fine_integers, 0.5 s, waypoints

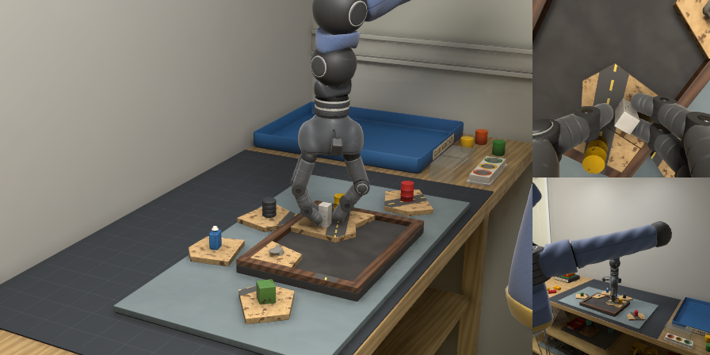R 649 14 66, 0 2 -100, 63 78 2, 18, tips 0 -20 176, 15 20 178, -15 20 178. Camera -421 1004 661, 73 -58 -34, -63 -78 -1
64891,1389,6625,-10397,-29614,-356,1780,0,-2025,17605,1517,1982,17770,-1517,2028,17767

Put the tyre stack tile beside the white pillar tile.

66610,1859,9761,-10259,-29639,-255,3748,0,-3028,17611,1517,2851,17772,-1517,2897,17769
